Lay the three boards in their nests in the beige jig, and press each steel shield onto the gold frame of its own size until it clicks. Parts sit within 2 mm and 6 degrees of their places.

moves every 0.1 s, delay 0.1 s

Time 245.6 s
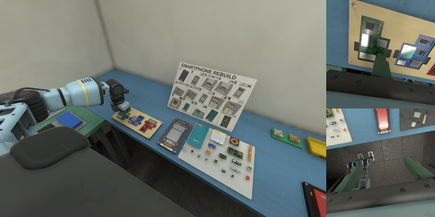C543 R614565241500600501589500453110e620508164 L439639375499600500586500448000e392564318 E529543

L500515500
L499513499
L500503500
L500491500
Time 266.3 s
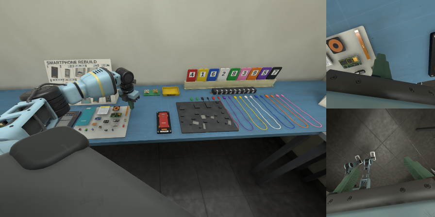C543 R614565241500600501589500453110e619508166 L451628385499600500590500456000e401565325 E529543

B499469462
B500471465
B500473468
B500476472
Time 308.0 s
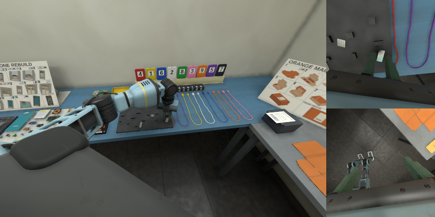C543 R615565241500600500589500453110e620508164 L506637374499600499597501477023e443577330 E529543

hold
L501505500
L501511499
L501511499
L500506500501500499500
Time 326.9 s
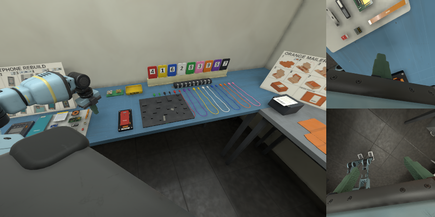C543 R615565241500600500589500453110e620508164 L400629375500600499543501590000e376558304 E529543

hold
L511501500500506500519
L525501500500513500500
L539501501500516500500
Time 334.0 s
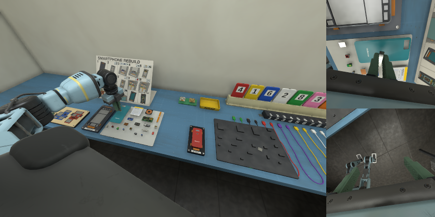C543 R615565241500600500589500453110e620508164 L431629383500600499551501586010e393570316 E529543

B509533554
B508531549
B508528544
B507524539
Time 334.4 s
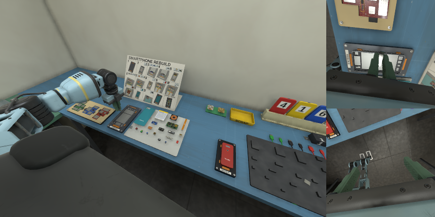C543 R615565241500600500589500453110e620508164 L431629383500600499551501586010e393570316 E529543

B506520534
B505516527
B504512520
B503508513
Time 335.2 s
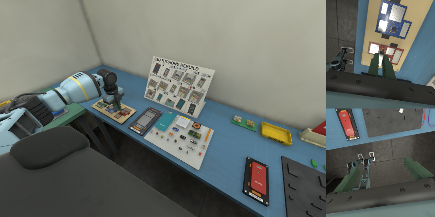C543 R615565241500600500588500453110e620508164 L431629383500600499551501586010e393570316 E529543

hold
L501508501
L502515502
L503520502500501500500
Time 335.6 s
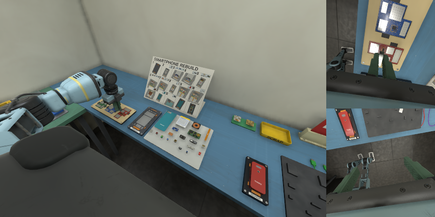C543 R615565241500600500589500453110e620508164 L431630383500600499551501586010e393570316 E529543

L503520503
L502516502
L502509501
L501503500
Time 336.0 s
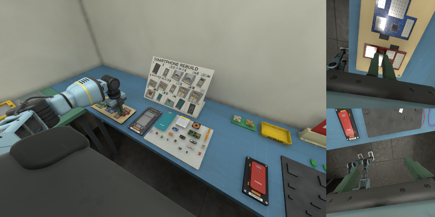C543 R615565241500600500589500453110e620508164 L432638384500600499552501585010e396574317 E529543

L500501500
hold
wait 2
L500501500
L500502501
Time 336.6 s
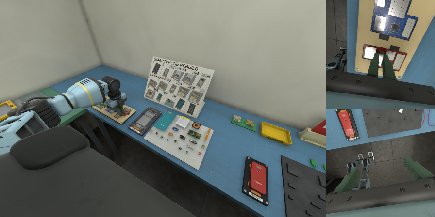C543 R615565241500600500589500453110e620508164 L432639384500600499552501585010e396574317 E529543

L500502501
hold
L500500500500501500500
hold
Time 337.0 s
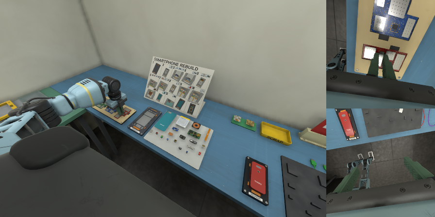C543 R615565241500600500589500453110e620508164 L432639384500600499552501585010e396574317 E529543

hold
L500500500500500500505
hold
hold
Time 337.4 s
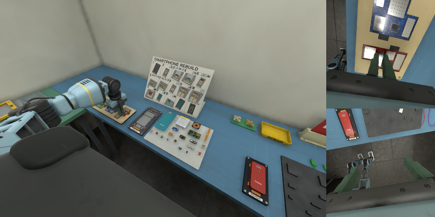C543 R615565241500600500589500453110e620508164 L432639384500600499553501585013e396574317 E529543

hold
hold
L500498500
L500496500
L502496499
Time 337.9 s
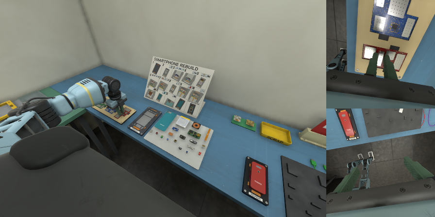C543 R615565241500600500589500453110e620508164 L432639384500600499553501585015e396574317 E529543

L504498498
hold
hold
hold
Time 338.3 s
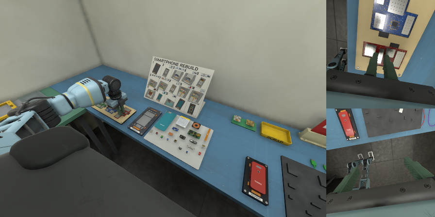C543 R615565241500600500589500453110e620508164 L433638384500600499553501585015e396574317 E529543

L500500500500500500485
hold
hold
hold
L500502500
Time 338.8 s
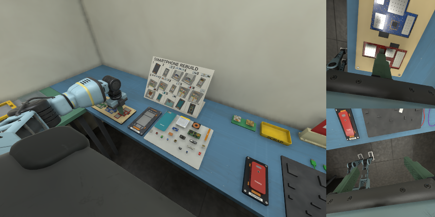C543 R615565241500600500589500453110e620508164 L433638384500600499553501585000e396574317 E529543

L501506499
L501510499
L501513500
L500516500
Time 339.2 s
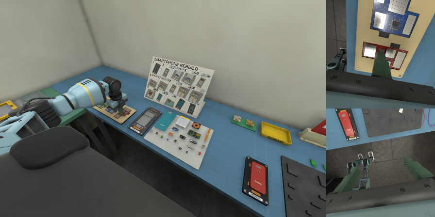C543 R615565241500600500589500453110e620508164 L433639384500600500553500585000e396575317 E529543

L500515500499500500500
L500510500
L500499500
L499485501
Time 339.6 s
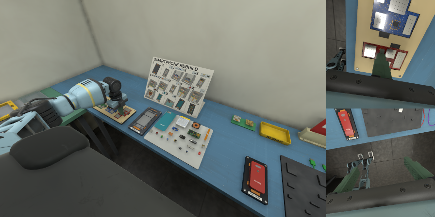C543 R615566241500600500589500453110e620508165 L433640384500600500553500585000e397575318 E529543

L496467503
L495467502
L497483501
hold
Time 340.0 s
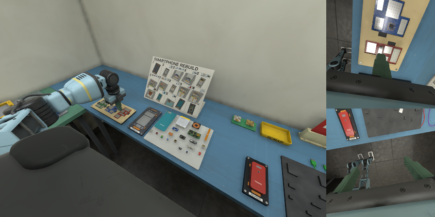C543 R615565241500600501589500453110e620508164 L432629385500600499553501585000e395571318 E529543

hold
hold
B500499499
B500497498
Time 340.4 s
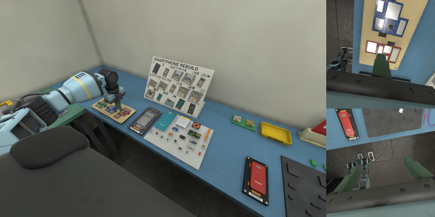C543 R615565241500600500589500453110e620508164 L432629385500600499553501585000e395571317 E529543

B499494495
B499491493
B499488490
B499486488
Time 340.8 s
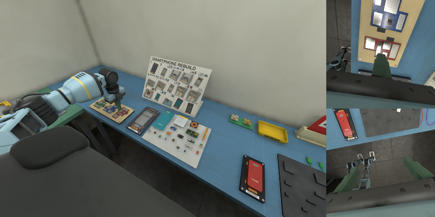C543 R615565241500600500589500453110e620508164 L432629385500600499553501585000e395571317 E529543

B498483486
B498480484
B498478481
B497475479
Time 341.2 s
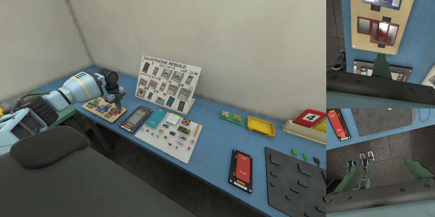C543 R615565241500600500588500453110e620508163 L432629385500600499553501585000e395571317 E529543

B497473478
B497471476
B497469474
B496467472
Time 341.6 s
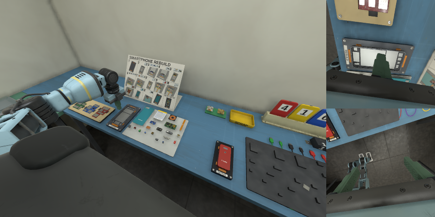C543 R615565241500600500589500453110e620508164 L432629385500600499553501585000e395571318 E529543

B496466471
B496464470
B496463470
B495462469
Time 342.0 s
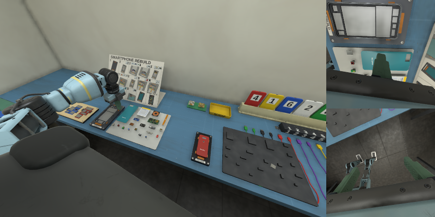C543 R615565241500600500589500453110e620508164 L432629385500600499553501585000e395571318 E529543

B495461468
B495461467
B496461467
B496460467
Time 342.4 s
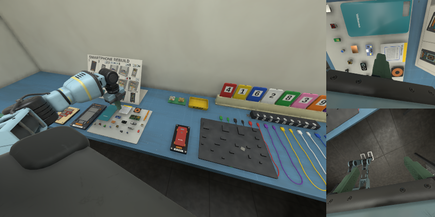C543 R615565241500600500589500453110e620508164 L432629385500600499553501585000e395571318 E529543

B496460467
B495461467
B495461467
B495462468
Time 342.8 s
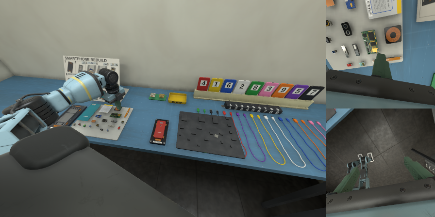C543 R615565241500600500589500453110e620508164 L432629385500600499553501585000e395571317 E529543

B496463469
B496465471
B496466472
B496467473
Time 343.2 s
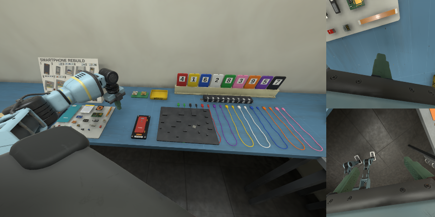C543 R615565241500600500589500453110e620508164 L432629385500600499553501585000e395571318 E529543

B497469474
B497471476
B497473477
B497476479
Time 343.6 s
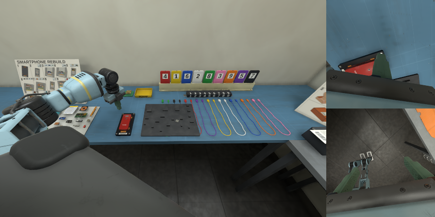C543 R615565241500600501589500453110e620508164 L432629385500600499553501585000e395571318 E529543

B498478482
B498480484
B499483486
B499486488
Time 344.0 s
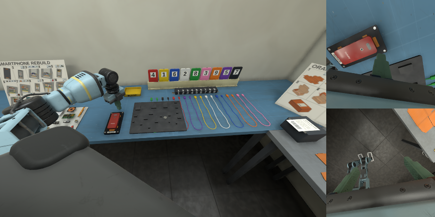C543 R615565241500600501589500453110e620508164 L432629385500600499553501585000e395571318 E529543

B499489491
B499492493
B499495495
hold
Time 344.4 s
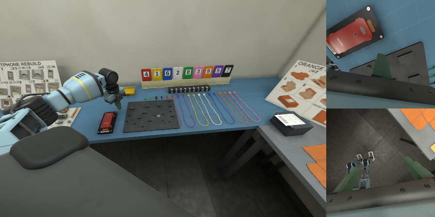C543 R615565241500600500589500453110e620508164 L432629385500600499553501585000e395571318 E529543

hold
hold
hold
hold
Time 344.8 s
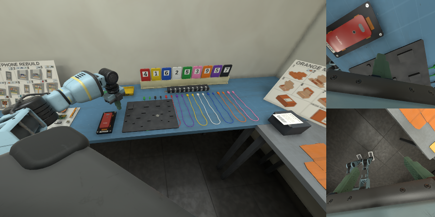C543 R615565241500600500589500453110e620508164 L432629385500600499553501585000e395571318 E529543

L511500499500498500526
L523502499500495500500
L536503498500494500500
L545504498500494500500
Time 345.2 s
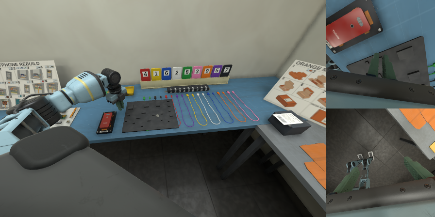C543 R615565241500600500589500453110e620508164 L437629384500600499550501587018e397572319 E529543

L550504498500494500500
L552504497500495500500
L553504497500495500500
L553504497501494500500
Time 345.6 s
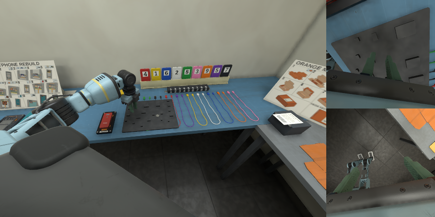C543 R615565241500600500589500453110e620508164 L457631383500600499542501591026e409577324 E529543

L552505497501494500500e538505509
L551506497500494500500e539503508
L542509498500495500500
L532513498500495500500
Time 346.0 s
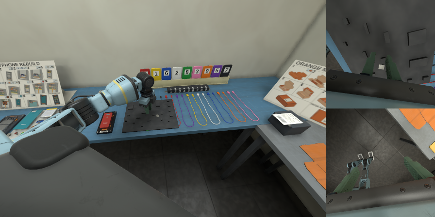C543 R615565241500600500589500453110e620508164 L480633383500600500534501594026e426580328 E529543

L520510499500496500500
L511507499500497500500
L504503500
L501501500
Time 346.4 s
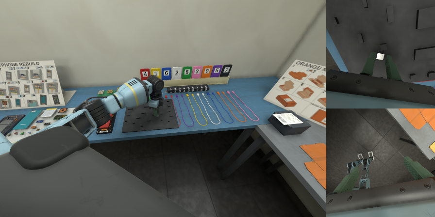C543 R615565241500600500589500453110e620508164 L490637382499600499528501596026e435582328 E529543

hold
hold
L500500500
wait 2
L501505500
L501510499
L501511499
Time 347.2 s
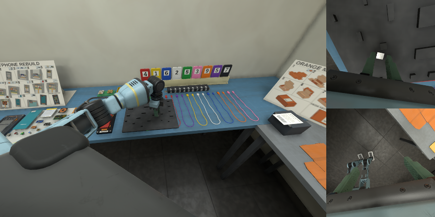C543 R615565241500600500589500453110e620508164 L490638382499600499528501596026e436582328 E529543

L500506500
L500503500
hold
hold
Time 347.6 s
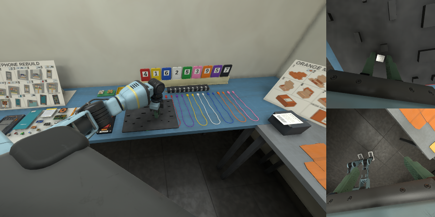C543 R615565241500600500589500453110e620508164 L490641382499600499528501596026e436583328 E529543

hold
hold
L500501500500500500489
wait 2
L500501500500500500496
L500497500
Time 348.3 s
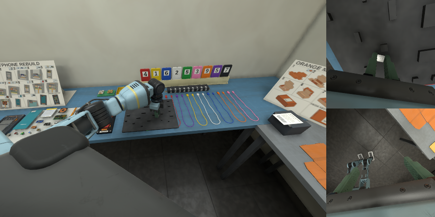C543 R615565241500600500589500453110e620508164 L490641382500600500528501596018e436583328 E529543

L500491500
L492483500500502500500
L478480499500504500500
L463482499500505500500
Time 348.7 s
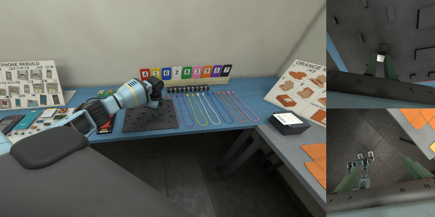C543 R615565241500600500589500453110e620508164 L488636382499600500530500595017e434582328 E529543

L452489499500505500500e457492495
L446494499500505500500
L445496499500506500500
L445496499499506500500
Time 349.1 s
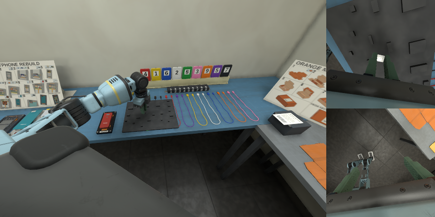C543 R615565241500600500589500453110e620508164 L467632381499600500537500593017e417579326 E529543

L445495499499506500500
L446495499500506500500
L448495499500505500500
L456496499500505500500
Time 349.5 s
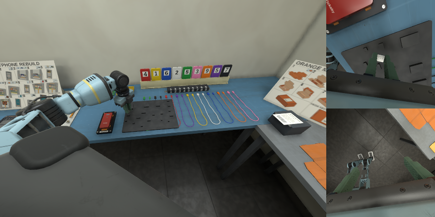C543 R615565241500600500589500453110e620508164 L444630380500600500545500589017e400575319 E529543

L467497500500506500500
L480499500500505501500
L491500500
hold
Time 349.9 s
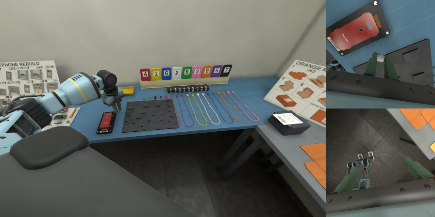C543 R615565241500600500589500453110e620508164 L431629380500600500552500586017e391571315 E529543

hold
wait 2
B500502502
B500505503
B501508505
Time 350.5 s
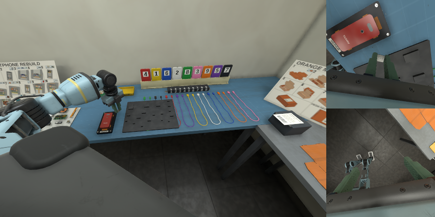C543 R615565241500600500589500453110e620508164 L431629380499600500552501586017e391571315 E529543

B501510506
B501513508
B501515510
B501517512
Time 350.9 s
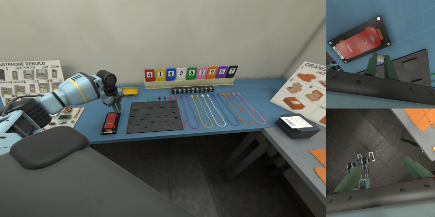C543 R615565241500600500589500453110e620508163 L431629380499600500552501586017e392571315 E529543

B501519513
B501521514
B502523515
B502526517
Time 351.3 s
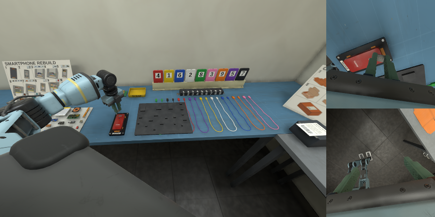C543 R615565241500600500589500453110e621508162 L431629380499600500552501586017e392571315 E529543

B502528518
B501529520
B501531521
B502533521
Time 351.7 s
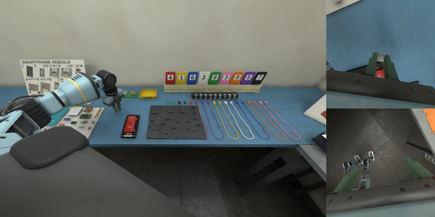C543 R615565241500600500589500453110e621508162 L431629380499600500552501586017e393571314 E529543

B502534522
B502535523
B502536524
B502538525
